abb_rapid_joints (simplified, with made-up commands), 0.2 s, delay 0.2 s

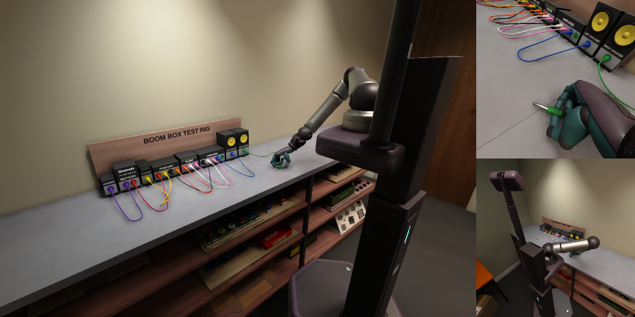R joints 54 80 38 107 41 6 -110, 448 23 -5, -18 29 -94, 84 55 1, 3, tips 18 33 105, 18 59 107, 6 43 73, -10 40 65, -21 39 59. Torso joints 805. Base. Camera -317 828 515, 76 -53 -38, -58 -81 -3
MoveAbsJ [53.6,79.8,37.9,107.2,40.5,5.7,-109.9], v10, fine, tool0;
g_MoveTo 3.1;
Set_thumb [17.8,32.9,105.3];
Set_index [18.4,58.7,107.1];
Set_middle [6.1,43.2,73.3];
Set_ring [-10.0,40.5,64.8];
Set_little [-21.5,39.2,58.7];
Set_torso [804.9];
Set_base [0.0,0.0,0.0];

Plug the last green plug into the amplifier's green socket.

MoveAbsJ [53.6,79.9,37.8,107.2,40.5,5.7,-110.0], v10, fine, tool0;
g_MoveTo 0.0;
Set_thumb [18.0,38.7,103.2];
Set_index [19.5,53.4,104.9];
Set_middle [6.1,43.2,68.7];
Set_ring [-9.9,40.4,60.6];
Set_little [-20.0,39.3,54.4];
Set_base [0.1,0.0,0.0];
